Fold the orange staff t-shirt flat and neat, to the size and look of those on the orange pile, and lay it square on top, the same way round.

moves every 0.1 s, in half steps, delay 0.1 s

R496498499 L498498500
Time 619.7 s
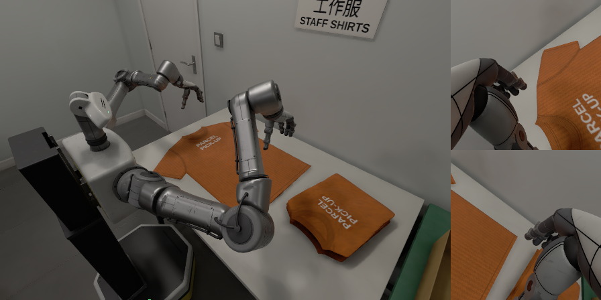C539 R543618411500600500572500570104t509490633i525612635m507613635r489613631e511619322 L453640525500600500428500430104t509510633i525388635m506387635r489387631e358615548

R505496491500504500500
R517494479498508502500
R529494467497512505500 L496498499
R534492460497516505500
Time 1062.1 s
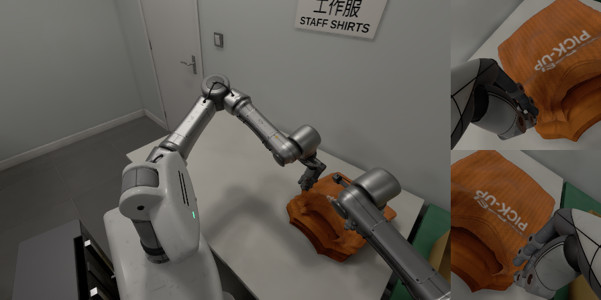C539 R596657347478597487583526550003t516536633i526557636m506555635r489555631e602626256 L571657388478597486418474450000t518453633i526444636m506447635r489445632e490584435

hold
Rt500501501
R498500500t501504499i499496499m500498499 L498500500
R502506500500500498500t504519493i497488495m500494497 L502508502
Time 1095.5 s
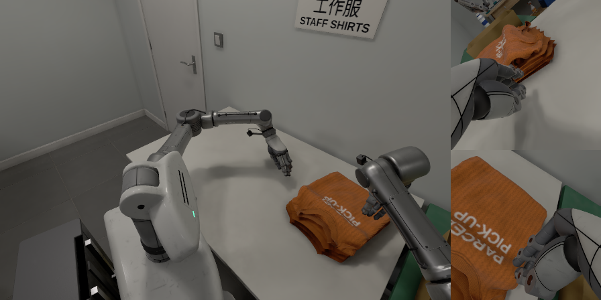C539 R611650355471594483580534549000t517540631i526556636m507553634r489555631e602622266 L557681442508599488446514583033t528407609i531358618m508357630r484373628e457628455

Rt500502501i499498499 Lt500500501i499500500m499497497r499491492
Rt500502501 Lt499503501i501505506m500538522r501514511
Rt500502500 Lt498509502i502521517m500597512r504566521
Rt500502500 Lt498514499i503522516m501613465r507607490
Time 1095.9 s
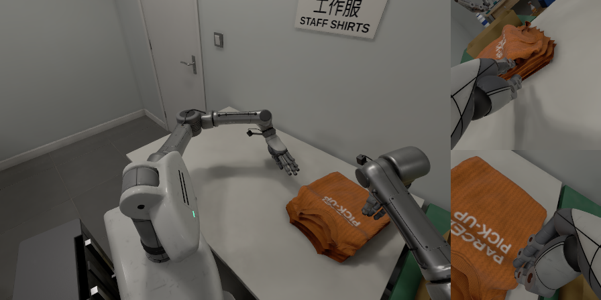C539 R611650355471594483580534549000t517541632i525554635m507553634r489555631e602622266 L557681442508599488446514583035t530399603i529350610m505345620r481349611e457628455

Rt500502500i500499499 Lt498511498i502521513m501578435r507593445
Lt499509500i500514506m501526445r504548438
Lt499505502i499507502
Rt500502500i499498499 Lt499503501i500501500
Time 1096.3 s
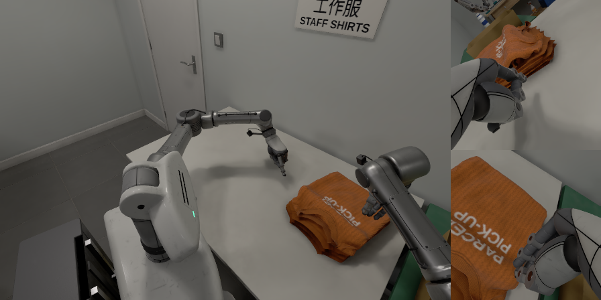C539 R611650355471594483580534549000t517542633i525554635m507553635r489555631e602622266 L557681442508599488446514583000t528411602i531379631m505457576r489461577e457628455

Rt500504500i499497499 Li498496498r500499494
Rt501516495i497491496m499496498 Lt500500499i495492497
Rt500507498i499495498m500498499
Rt499500500i500498500m499500500 Li498493497
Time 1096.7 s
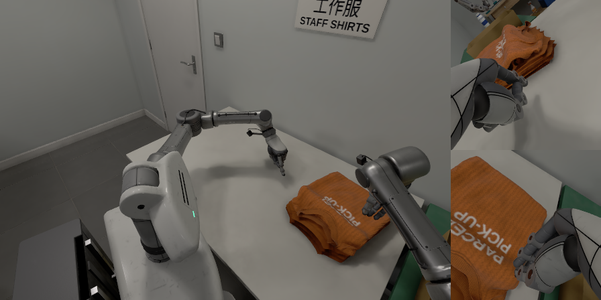C539 R611650355471594483580534549000t518544633i525554635m507553635r489555631e602622266 L557681442508599488446514583000t527414603i528383633m506457572r489460564e457628455

Rm500501500 Li500493496
Li501493496
Rt500501500i499498499 Li500493496
hold
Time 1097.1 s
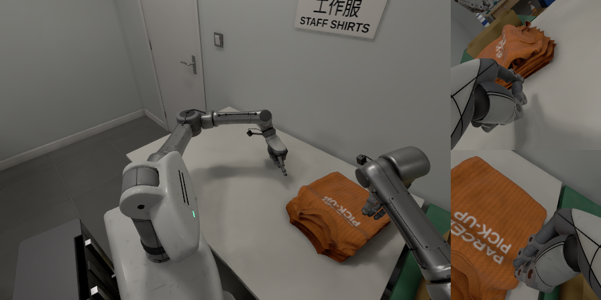C539 R611650355471594483580534549000t517543633i525554635m506554634r489555631e602622266 L557681442508599488446514583000t527414602i526376630m506457572r489460563e457628455

Li500493496
Li501493496
Li501493496
Li501494496
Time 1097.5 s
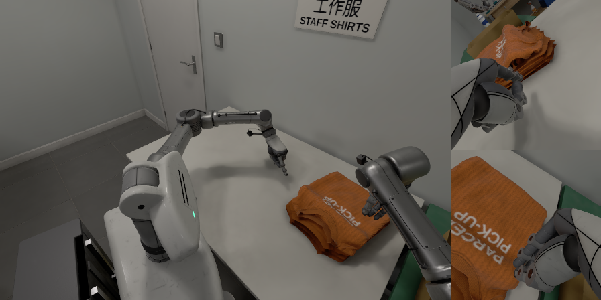C539 R611650355471594483580534549000t517543634i525554635m506554634r489555631e602622266 L557681442508599488446514583000t527414602i526369626m506457572r489460563e457628455

Li501494496
Li501494495
L499502496
L501508492i500494495
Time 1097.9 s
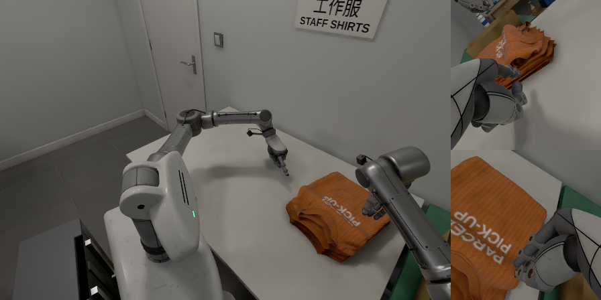C539 R611650355471594483580534549000t517543634i525554635m506554634r489555631e602622266 L557681442508599488446514583000t527414602i527364623m506457572r489460563e457628455

L502512489498500498500i500494495
L502516487
L502518487497500496500i501494495
L504520485497500496500i501494495
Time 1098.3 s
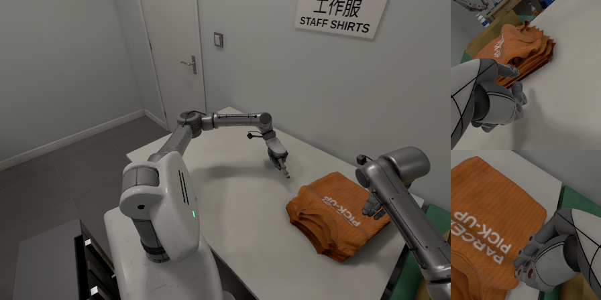C539 R611650355471594483580534549000t517543634i525554635m506554634r489555631e602622266 L558685441508599487446515583000t527414602i527362621m506457572r489460563e457630455

L503520483496500499500i501494495
L503522483496500499500i500494495
L504520485497500496500i500494495
L502518486497500496500i500494495
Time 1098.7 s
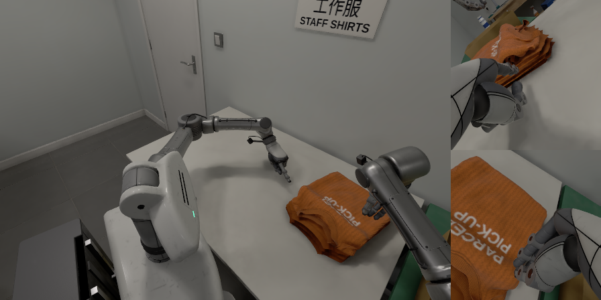C539 R611650355471594483580534549000t517543634i525554635m506554634r489555631e602622266 L559689438510598484446519582000t527414602i528356617m506457572r489460563e458633455

L500516488i501495495e510506498
L500512490498500498500i501495494e510506498
L501506494i501495494
Li501495494
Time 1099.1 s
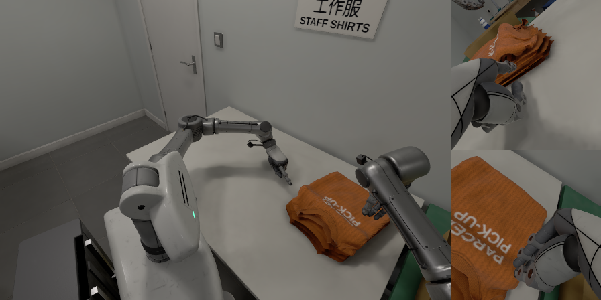C539 R611650355471594483580534549000t517543634i525554635m506554634r489555631e602622266 L559693436511598483446521582000t527414602i528352613m506457572r489460563e458635455

Li501495494
Li500495494
Li500495494
L501498494i500495494
L506500489i501495494
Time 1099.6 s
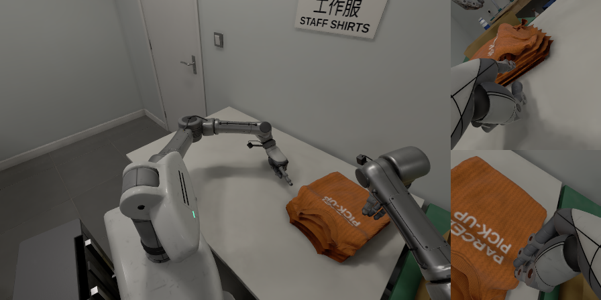C539 R611650355471594483580534549000t517543634i525554635m506554634r489555631e602622266 L559693436512598483446521582000t527414602i528349610m506457572r489460563e458635454

L509500484i501495494
L511500482i501495494
L513500480i501495494
L512500478i500497496
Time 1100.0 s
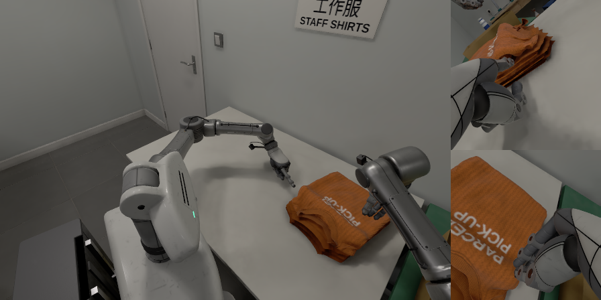C539 R611650355471594483580534549000t517543634i525554635m506554634r489555631e602622266 L561694433511598483446521582000t527414602i529345605m506457572r489460563e459636454

L512498478i500499499
L512498478i500501501
L512498478i500502502
L511498480
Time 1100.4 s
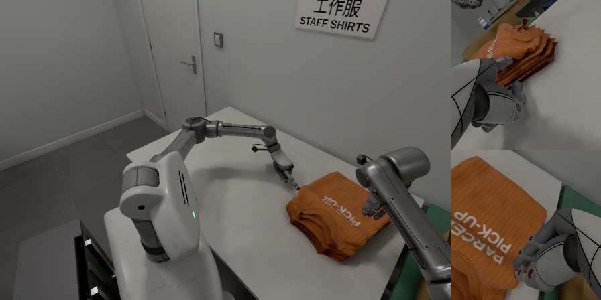C539 R611650355471594483580534549000t517543634i525554635m506554634r489555631e602622266 L564694429511598483446521582000t527414602i529343603m506457572r489460563e462636454

L507496483i500501501
L506496485
L502496489
L501498494
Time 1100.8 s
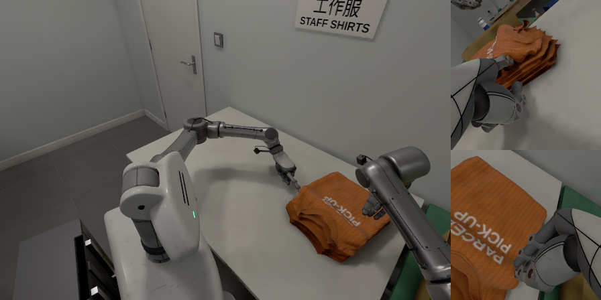C539 R611650355471594483580534549000t517543634i525554635m506554634r489555631e602622266 L566694425511598483446521582000t527414602i529345604m506457572r489460563e463637453

hold
hold
L495496497500498500500
L493496493
L492496491
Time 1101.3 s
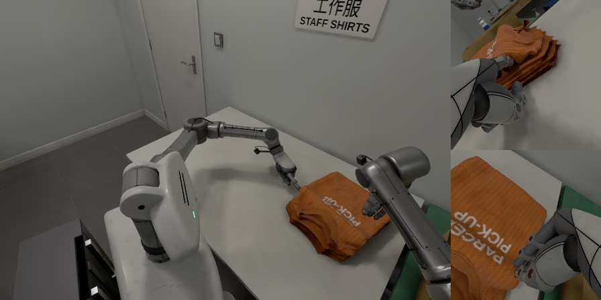C539 R611650355471594483580534549000t517543634i525554635m506554634r489555631e602622266 L566694425511598483446521582000t527414602i529345604m506457572r489460563e463637453

L492496489
L494496489
L496498489
L498498488e508496499
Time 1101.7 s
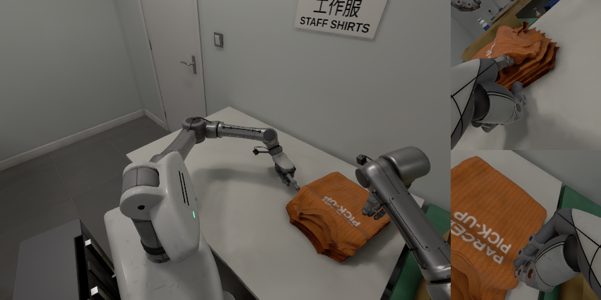C539 R611650355471594483580534549000t517543634i525554635m506554634r489555631e602622266 L565693423512598483446521581000t527414602i529345604m506457572r489460563e462636454

L500500488
L502498487
L504500487
L506498487
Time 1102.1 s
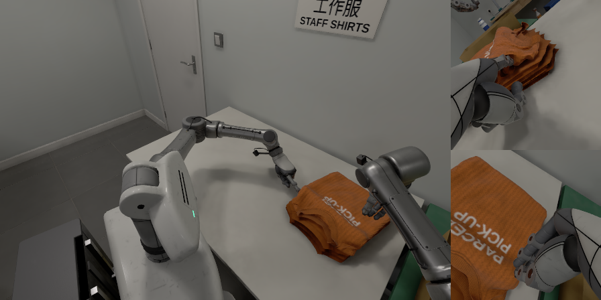C539 R611650355471594483580534549000t517543634i525554635m506554634r489555631e602622266 L565693421511598483446521581000t527414602i529345604m506457572r489460563e462635454

L506500487
L506500489
L505500491
L503498495
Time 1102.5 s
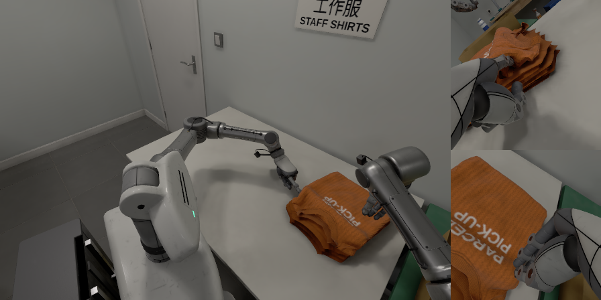C539 R611650355471594483580534549000t517543634i525554635m506554634r489555631e602622266 L566694419511598483446521581000t527414602i529345604m506457572r489460563e463636453

hold
L500498498
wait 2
L498500500
L496500503
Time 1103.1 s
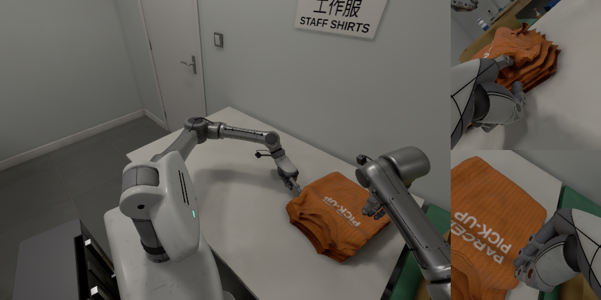C539 R611650355471594483580534549000t517543634i525554635m506554634r489555631e602622266 L567694419512598483446521581000t527414602i529345604m506457572r489460563e464636453

L497502505
L499502504
L501502504
L503502506
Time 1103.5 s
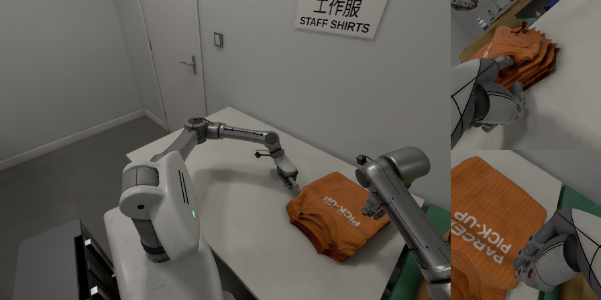C539 R611650355471594483580534549000t517543634i525554635m506554634r489555631e602622266 L567695420512598483446521581000t527414602i529345604m506457572r489460563e464637453

L503502506
L505502503
L506500501
L506500501
